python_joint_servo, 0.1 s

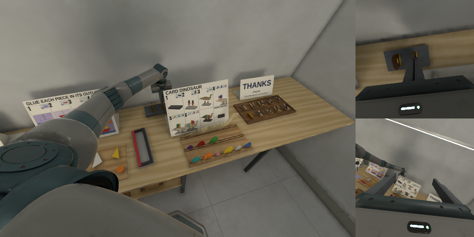R joints 26 47 48 128 -58 89 -16, 396 -360 646, 50 86 -7, 85 -48 21, 128. L joints 56 39 -54 58 -127 81 57, 739 481 95, 12 12 -99, 70 -71 0, 3. Torso joints 855. Base. Head 27 49. Camera 124 35 776, 58 30 -76, 46 -89 0
right.servo_j([0.460, 0.815, 0.833, 2.228, -1.011, 1.552, -0.281])
right.gripper.move(0.128)
left.servo_j([0.970, 0.679, -0.934, 1.011, -2.221, 1.413, 0.990])
left.gripper.move(0.003)
torso.move(0.855)
base.move(0.000, 0.000, 0.000)
head.move(0.478, 0.862)

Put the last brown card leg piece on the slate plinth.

left.servo_j([0.963, 0.681, -0.931, 1.021, -2.222, 1.403, 0.997])
left.gripper.move(0.000)
